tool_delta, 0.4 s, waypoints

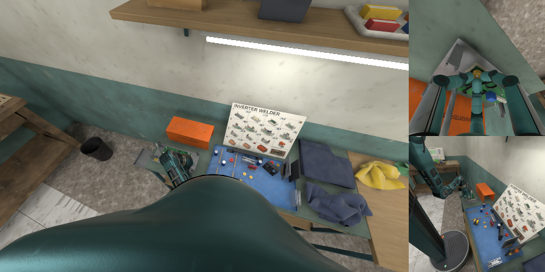R -124 810 310, -13 95 29, -99 -16 6, 6, tips 0 -16 151, 14 8 151, -2 1 147. Base. Camera 852, 0 84 54, 100 0 0

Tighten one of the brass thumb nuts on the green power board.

R503501500489506462502t500500500i496498498m497502503 B500500500
